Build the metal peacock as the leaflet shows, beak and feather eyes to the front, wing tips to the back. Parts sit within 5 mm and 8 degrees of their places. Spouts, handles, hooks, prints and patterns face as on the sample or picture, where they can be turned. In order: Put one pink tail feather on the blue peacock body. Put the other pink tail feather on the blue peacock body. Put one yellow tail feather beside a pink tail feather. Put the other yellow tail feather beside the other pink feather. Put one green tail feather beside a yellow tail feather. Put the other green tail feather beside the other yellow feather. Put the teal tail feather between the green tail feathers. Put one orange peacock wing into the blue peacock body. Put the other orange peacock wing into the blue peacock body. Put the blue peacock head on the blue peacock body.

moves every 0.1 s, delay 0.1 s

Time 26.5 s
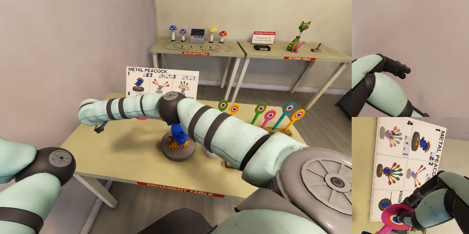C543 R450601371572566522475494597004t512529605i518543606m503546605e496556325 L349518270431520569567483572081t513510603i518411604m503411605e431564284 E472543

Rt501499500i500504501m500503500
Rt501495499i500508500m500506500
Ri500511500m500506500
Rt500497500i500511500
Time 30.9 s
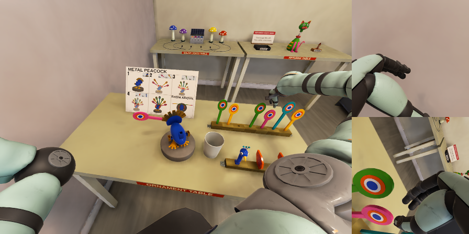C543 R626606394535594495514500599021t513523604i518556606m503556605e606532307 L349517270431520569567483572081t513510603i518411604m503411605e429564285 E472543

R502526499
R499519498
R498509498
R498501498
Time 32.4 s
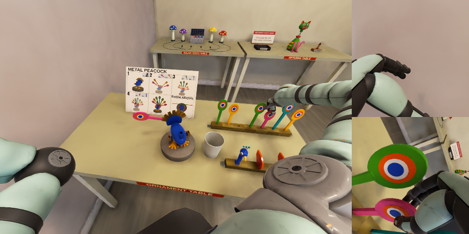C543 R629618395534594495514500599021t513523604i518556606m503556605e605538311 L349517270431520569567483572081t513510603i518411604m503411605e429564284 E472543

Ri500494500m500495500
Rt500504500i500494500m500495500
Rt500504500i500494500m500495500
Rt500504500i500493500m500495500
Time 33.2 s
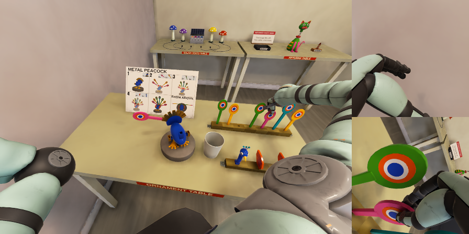C543 R629618395534594495514500599004t513528605i518545606m503545606e605538311 L349517270431520569567483572081t513510603i518411604m503411605e429564284 E472543

Rt501516495i499491497m500499498
Rm500498499
R499495498t501513496m500497499
R499488498i499490496
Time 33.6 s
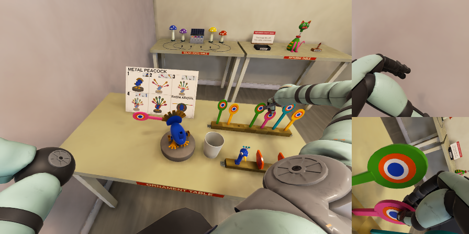C543 R629618395534594495514500599002t513531604i518545606m503546605e605538310 L349517270431520569567483572081t513510603i518411604m503411605e429564284 E472543

R499480498
R499473496500500501500
R495470493499499505500
R488468488499497510500
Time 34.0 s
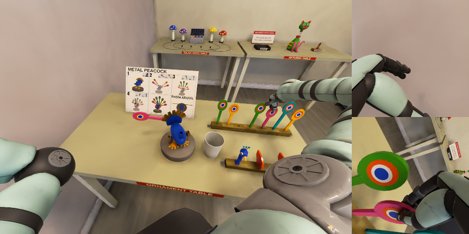C543 R628611394533594495514500599002t513531604i519544606m503546605e606534308 L349517270430520569567483572081t513510603i518411604m503411605e429564284 E472543

R480470487499495514500
R474475490499494516500
R468481494498494517500
R464486498498494518500
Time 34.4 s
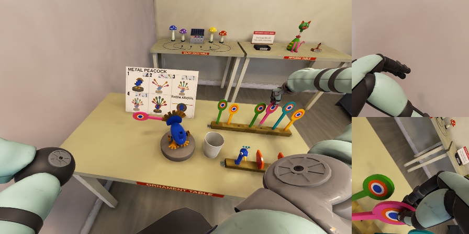C543 R620600390516599495507503600002t512531604i519544606m503546605e608527302 L348517270430519569567483572081t513510603i518411604m503411605e429564285 E472543

R461490501499494518500
R459493503499494517500
R457495505498494517500
R456496506498494517500
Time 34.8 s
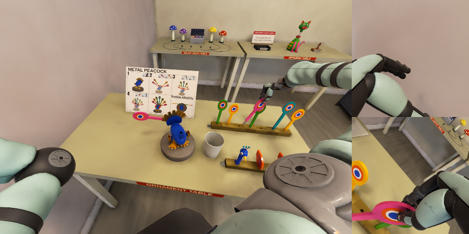C543 R603596391491599494497506600002t512531604i519544606m503546605e608526301 L349517270431520569567483572081t513510603i518411604m503411605e429564284 E472543

R454498507499494517500
R454499508499494517500t502513495m501496497
R455499507499494517500
R457499507499494516500
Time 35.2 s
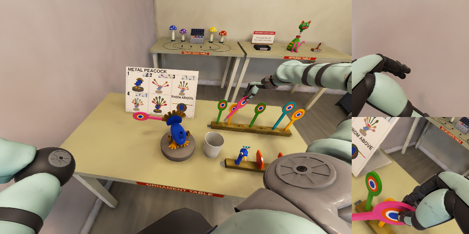C543 R580595395464593488485507599002t512531604i519544606m504546605e605532309 L349517270431520569567483572081t513510603i518411604m503411605e429564284 E472543

R459499507499495515500
R458500507499495515500
R456500507499495516500
R459501505499495515500e494535512
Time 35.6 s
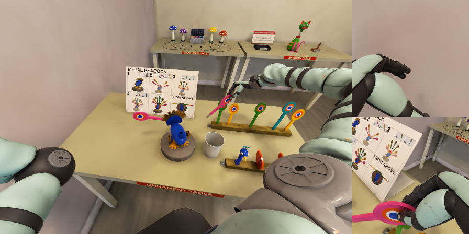C543 R561596398445582483475504597002t513531604i519544606m504546605e602542315 L349517270431520569567483572081t513510603i518411604m503411605e430564284 E472543

R462500502500496512500e494530509 Le501500500
R471502498500498507500e496520504
R481504495t503512495e498513502
R490502495e500507499
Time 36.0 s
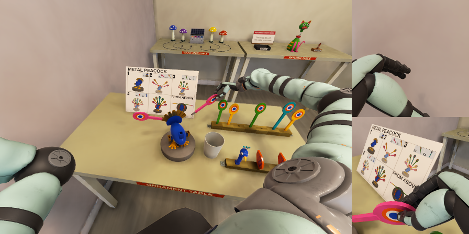C543 R546597399435573479470501595002t513531604i519544606m504546605e601550317 L349517270431520569567483572081t513510603i518411604m503411605e430564284 E472543

hold
hold
hold
hold
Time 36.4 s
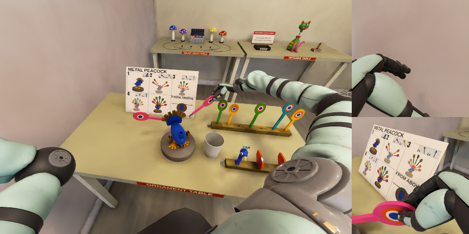C543 R545598399435573479470501595002t513531604i519544606m504546604e601551317 L349517270431520569567483572081t513510603i518411604m503411605e430564285 E472543

hold
R499499499500502501500
R499499499499505502500
R499498498499507503500e504504495
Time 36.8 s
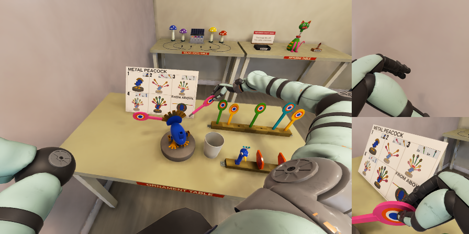C543 R545598399434572480471501596002t513531604i519544606m504546604e601551317 L349517270431520569567483572081t513510603i518411604m503411605e430564284 E472543

R499498498499507503500
R498499498499505502500e503505495
R497499498500503502500
R497500498
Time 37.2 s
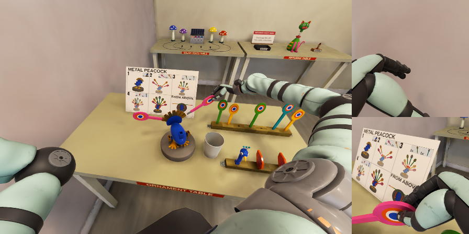C543 R544598399429569485481502598002t513531604i519544606m504546604e603553315 L349517270430519569567483572081t513510603i518411604m503411605e430564284 E472543

Re500504499
hold
hold
hold
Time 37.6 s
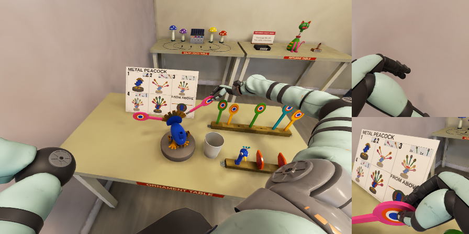C543 R544599399429569486481501598002t513531604i519544606m504546604e603554315 L349518270431520569567483572081t513510603i518411604m503411605e430564284 E472543

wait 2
R499498498
R499498497e501505498
R497499497t503513496i498490496m500497499e500507500
R495501497e499506501
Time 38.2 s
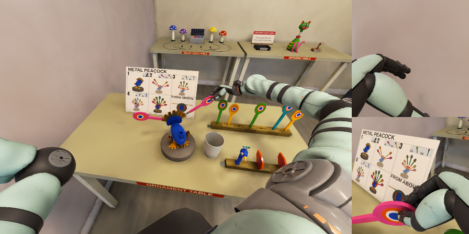C543 R543598399429569486481501598002t513531604i519544606m504546604e603554314 L349517270431520569567483572081t513510603i518411604m503411605e430564284 E472543

R496499497e499503501
Re500502499
R499498498
hold
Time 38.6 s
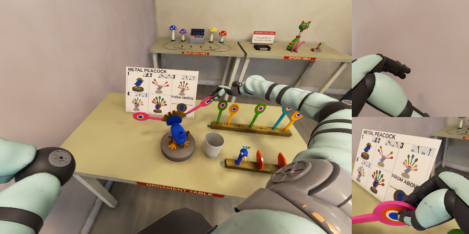C543 R542599398429569486481501598002t513531604i518544606m504546605e603556314 L349518270431520569567483572081t513510603i518411604m503411605e430564284 E472543

R499499498
R495501497
R491503496
R490503496
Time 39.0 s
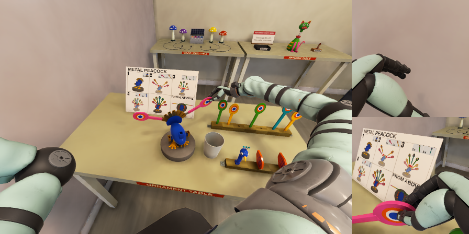C543 R541600398429569485481501598002t513531604i518544606m504546605e603556314 L349517270431520569567483572081t513510603i518411604m503411605e430564284 E472543

R491503496
R494501496
hold
hold
